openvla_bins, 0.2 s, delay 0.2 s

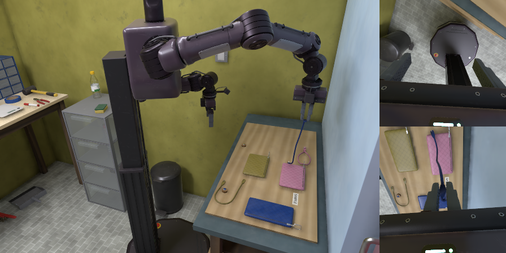R 454 -37 1050, 4 88 47, 92 15 -36, 12. L 102 -37 1362, 4 88 47, 4 46 -88, 110. Base. Camera 1650, -4 -88 -47

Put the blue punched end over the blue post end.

124 160 118 128 128 128 1 128 128 128 128 128 128 255 128 128 128
